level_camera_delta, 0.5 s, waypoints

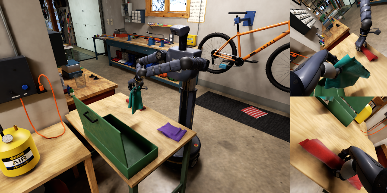R -125 908 1572, -1 100 -1, -64 -1 -77, 35, tips 15 23 124, 21 73 125, 4 74 125, -13 71 122, -27 73 109. L -102 623 1309, -7 99 8, 67 10 -73, 0, tips 17 -42 123, 21 -57 126, 4 -54 125, -13 -49 121, -28 -50 110. Base. Camera 926, -1 46 89, 100 2 0

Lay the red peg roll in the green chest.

R500500500500500500479t501518496i499488498m500494499r500496500l500494500 L500500500500500500500t502478490i500517493m501509495r500500500l500500500 B500500500
